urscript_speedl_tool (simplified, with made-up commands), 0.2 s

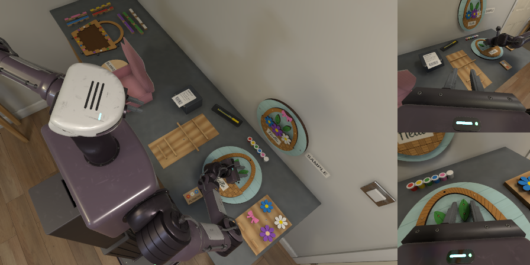R 272 1182 419, 78 60 19, 23 0 -97, 31. L -222 955 637, 86 51 -1, -1 0 -100, 30. Base. Camera 2063, 4 88 47, 100 -4 0

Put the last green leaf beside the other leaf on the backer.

right: speedl(in_tool([0.000, -0.002, 0.006, 0.00, 0.00, 0.00]), a=5)
right: rq_move(161)
left: speedl(in_tool([0.001, -0.003, 0.003, 0.00, 0.00, 0.00]), a=5)
left: rq_move(185)
set_base([0.000, 0.000, 0.00])
